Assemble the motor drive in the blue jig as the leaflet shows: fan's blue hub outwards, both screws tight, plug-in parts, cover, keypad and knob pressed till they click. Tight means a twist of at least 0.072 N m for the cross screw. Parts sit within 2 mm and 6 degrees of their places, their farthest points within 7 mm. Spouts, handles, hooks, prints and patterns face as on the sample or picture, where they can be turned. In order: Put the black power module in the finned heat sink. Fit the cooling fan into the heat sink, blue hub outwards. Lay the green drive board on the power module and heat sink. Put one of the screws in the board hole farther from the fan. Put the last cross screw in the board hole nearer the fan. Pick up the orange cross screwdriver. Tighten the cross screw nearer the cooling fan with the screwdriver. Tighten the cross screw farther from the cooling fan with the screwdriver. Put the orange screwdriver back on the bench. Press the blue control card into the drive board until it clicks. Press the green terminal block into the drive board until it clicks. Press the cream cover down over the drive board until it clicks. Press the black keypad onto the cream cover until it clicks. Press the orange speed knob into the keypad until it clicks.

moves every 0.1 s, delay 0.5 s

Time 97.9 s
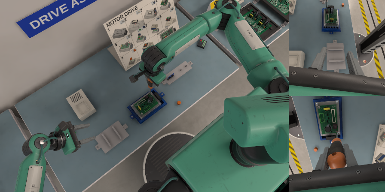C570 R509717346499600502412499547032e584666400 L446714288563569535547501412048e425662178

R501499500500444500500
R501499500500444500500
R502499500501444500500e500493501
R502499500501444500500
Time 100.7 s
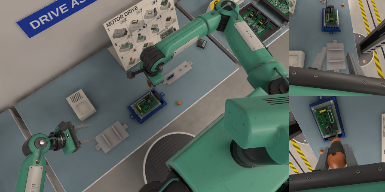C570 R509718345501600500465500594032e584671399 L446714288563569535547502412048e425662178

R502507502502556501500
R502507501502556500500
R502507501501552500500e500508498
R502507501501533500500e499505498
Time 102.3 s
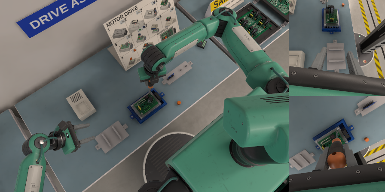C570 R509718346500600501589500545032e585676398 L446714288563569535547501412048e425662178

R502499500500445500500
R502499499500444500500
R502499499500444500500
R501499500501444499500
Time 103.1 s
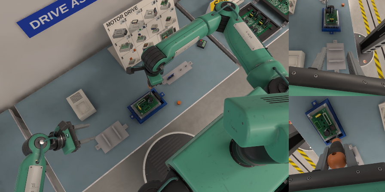C570 R509718346499600501439499579032e585670399 L446714288563569535547501412048e425662178

R502499500500444499500
R501499500500444499500
R501499499500444500500
R502500499500444500500
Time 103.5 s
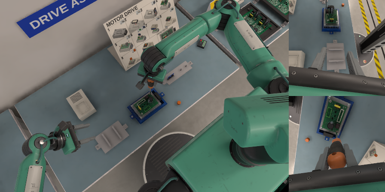C570 R509718346499600501402499518032e585667400 L446714288563569535547501412048e425662178

R502500500501444500500
R502499501501445500500
R502499501501447499500
R501503500501459499500
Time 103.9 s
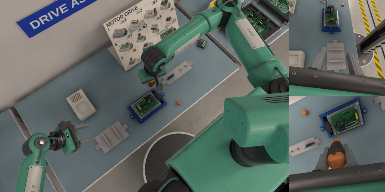C570 R509718346499600501421500439032e585665400 L446714288563569535547501412048e425662178

R501506499500477500500
R502507499500510500500
R502507500499539500500e501505500
R502507500499552500500
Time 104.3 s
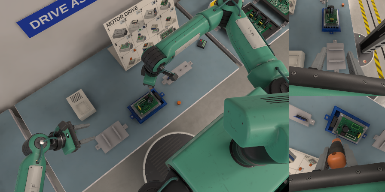C570 R509718346499600501491501400032e585663400 L446714288563569535547501412048e425662178

R501507500499555501500
R501507500500555501500
R501507500500555501500
R501507500500556501500
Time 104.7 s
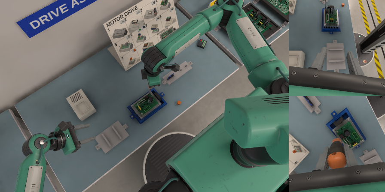C570 R509718346499600502503502400032e584663400 L446714288563569535547502412048e425662178

R501507501500556501500
R501507501500555501500
R502507501501555501500
R502507501501555501500
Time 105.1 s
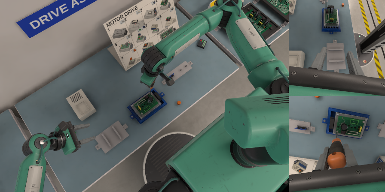C570 R509718346500600501431501428032e584665400 L446714288563569535547501412048e425662178

R502507501501556501500
R501507501501556501500
R502507501501555501500
R502507501501555501500
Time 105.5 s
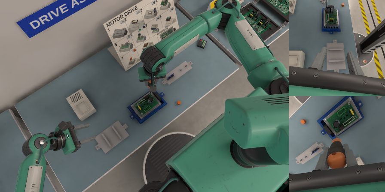C570 R509718346500600500400500500032e584668400 L446714288563569535547501412048e425662178

R502507501501555500500
R501507501501555500500
R502507501501556500500
R503505500500556500500e500509498
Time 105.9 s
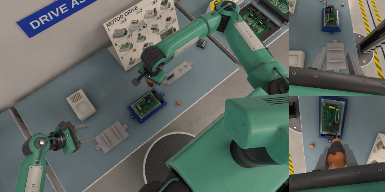C570 R509718345499600500439500579032e585672399 L446714288563569535547502412048e425662178

R503505500500555500500e500509498
R502505500500555500500e499511497
R502505500500555500500e500512497
R502505499500555500500e500497501
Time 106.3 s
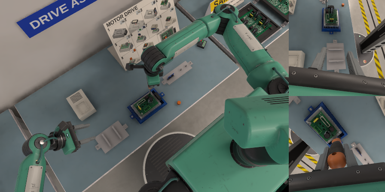C570 R509718346499600501505499600032e585676398 L446714288563569535547501412048e425662178

R502505499500552500500e500494502
R502505500500533500500
R501505500500513500500
hold
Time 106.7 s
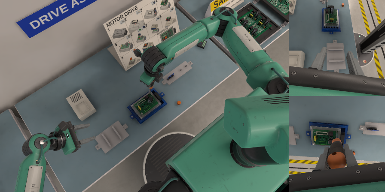C570 R509718346499600501576500565032e585679398 L446714288563569535547502412048e425662178

hold
R502502500500495500500
R502499500500485500500
R502498499501469500500
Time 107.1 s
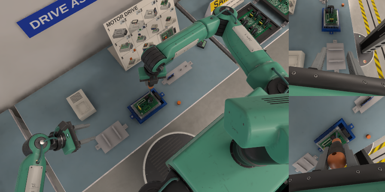C570 R509718346499600501599500513032e585677398 L446714288563569535547501412048e425662178

R502498499501454500500
R502498499500446500500
R502499500500444500500
R501499500500444500500
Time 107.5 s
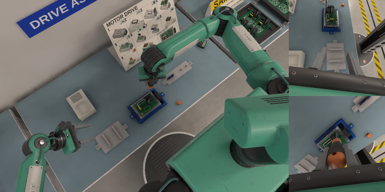C570 R509718346500600501598500518032e585676398 L446714288563569535547501412048e425662178

R501499500500444499500
R501499500500444499500
R502500500500445500500e500491501
R502500500501445500500
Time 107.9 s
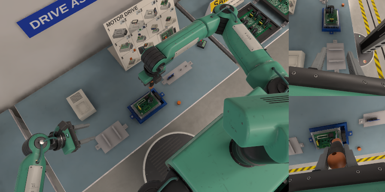C570 R509718346499600501564500577032e585673399 L446714288563569535547501412048e425662178

R502499500501444500500
R502499500501444499500
R502499500501444499500
R502500500501444499500
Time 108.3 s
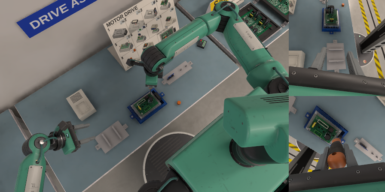C570 R509718346499600501476499597032e585670399 L446714288563569535547501412048e425662178

R502500500501444499500
R502500500500445499500
R502500500500445499500
R502500500501444499500
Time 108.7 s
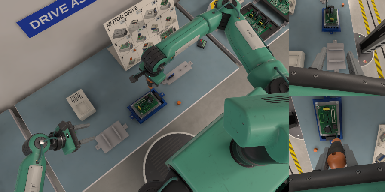C570 R509718346499600501417498556032e585667400 L446714288563569535547501412048e425662178

R502500500501444499500
R502499501501444499500
R502499501501444500500e500492501
R502500500501445500500
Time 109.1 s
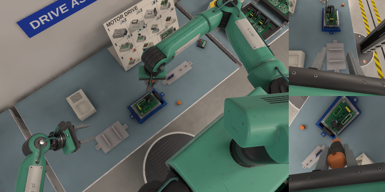C570 R509718346499600501406499467032e585665400 L446714288563569535547501412048e425662178

R501500500501447500500
R501503500500459500500
R501506500500474500500
R501507500500487500500
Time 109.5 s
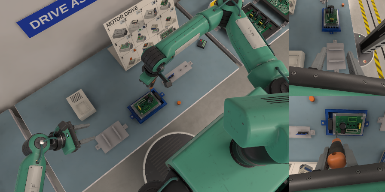C570 R509718346499600501452500412032e585662400 L446714288563569535547501412048e425662178

R502505501501496500500
hold
hold
R501505501501523500500
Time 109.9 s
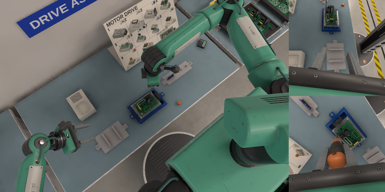C570 R509718346499600500522500402032e585661400 L446714288563569535547502412048e425662178

R501505501501546500500
R501505501501555500500
R502505501501555501500
R502505501501556501500
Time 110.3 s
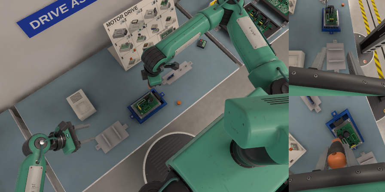C570 R509718346499600500526501403032e585661400 L446714288563569535547501412048e425662178

R502505501501556500500e499506499
R502505501501556500500e497505498
R502505501501556500500e499506499
R502505501501556500500
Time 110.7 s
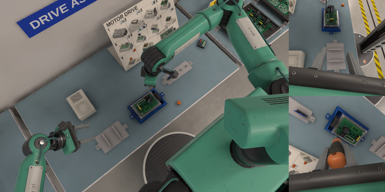C570 R509718345500600500464500407032e585664400 L446714288563569535547501412048e425662178

R502505501501555500500
R502505501501556500500
R502505501500556500500
R502505501500556499500
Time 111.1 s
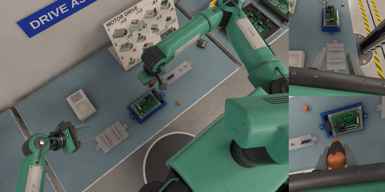C570 R509718345499600500407499462032e585665400 L446714288563569535547502412048e425662178

R503505501500556499500
R503505501501555500500
R503505500500555500500
R502505500500556499500
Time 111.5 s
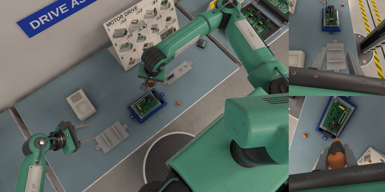C570 R509718346498600501414498550032e585668400 L446714288563569535547501412048e425662178

R502505500500552499500
R502505500500533500500
R503505500500513500500
hold
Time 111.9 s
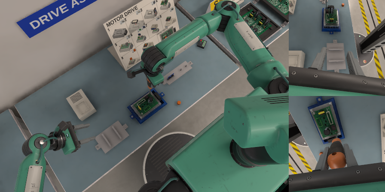C570 R509718346498600501467499594032e585672399 L446714288563569535547501412048e425662178

hold
R502505500500521499500
R502505500500541499500e499506499
R502505500500549500500
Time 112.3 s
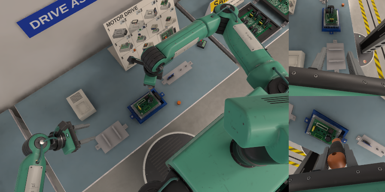C570 R509718346499600501525499597032e585674399 L446714288563569535547501412048e425662178

R502505500500546500500
R502505500500529500500
R502505500500512500500
hold
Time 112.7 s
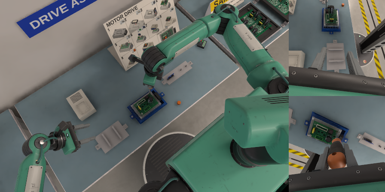C570 R509718346499600501545500590032e585675399 L446714288563569535547501412048e425662178

hold
R502505500500513500500
R502505500500526500500
R502505499500531500500
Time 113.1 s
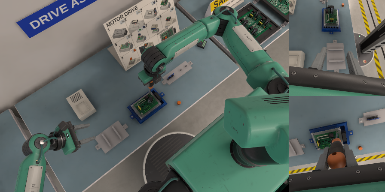C570 R509718346499600501583500556032e585677398 L446714288563569535547501412048e425662178

R501505499501530500500
R501505500500519500500
R502505500500508500500
R502505500
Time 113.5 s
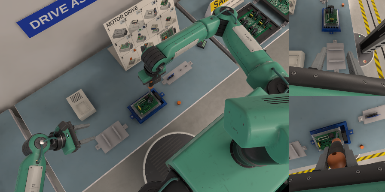C570 R509718346499600501590500544032e585678398 L446714288563569535547501412048e425662178

hold
R502504500500499500500
R502501500500494500500
R502498500501487500500
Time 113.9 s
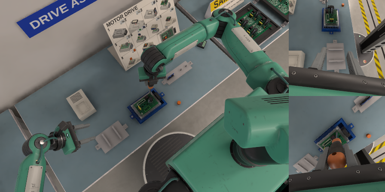C570 R509718346500600501599500513032e585679397 L446714288563569535547501412048e425662178

R502497500501472500500
R501497499501459500500
R501498499500453500500
R501499499500452500500
